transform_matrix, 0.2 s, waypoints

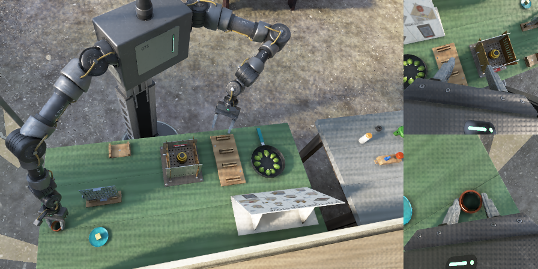R 306 -739 24, 28 -32 -91, -75 -66 0, 48. L 483 108 317, 29 -49 -82, -86 -51 0, 70. Base. Camera 838 -496 1460, -30 38 -87, 65 75 11
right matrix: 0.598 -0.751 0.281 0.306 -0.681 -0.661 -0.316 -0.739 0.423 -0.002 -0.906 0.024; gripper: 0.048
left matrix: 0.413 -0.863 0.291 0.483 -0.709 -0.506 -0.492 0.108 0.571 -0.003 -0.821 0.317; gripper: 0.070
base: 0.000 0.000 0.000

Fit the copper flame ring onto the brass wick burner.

right matrix: 0.622 -0.727 0.292 0.313 -0.660 -0.687 -0.306 -0.723 0.423 -0.002 -0.906 0.058; gripper: 0.038
left matrix: 0.413 -0.863 0.291 0.482 -0.709 -0.506 -0.492 0.108 0.572 -0.003 -0.820 0.317
